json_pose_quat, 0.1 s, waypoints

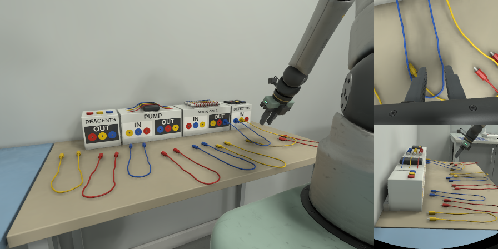R 528 -331 875, 52 -7 -85, -12 -99 0, 26. Camera -57 323 1072, 87 -42 -25, -44 -90 1
{"arm": {"position": [0.528, -0.331, 0.875], "rotation": [0.018, 0.960, -0.060, 0.273], "gripper": 0.026}}

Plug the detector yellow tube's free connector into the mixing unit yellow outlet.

{"arm": {"position": [0.494, -0.321, 0.872], "rotation": [0.020, 0.963, -0.068, 0.261]}}
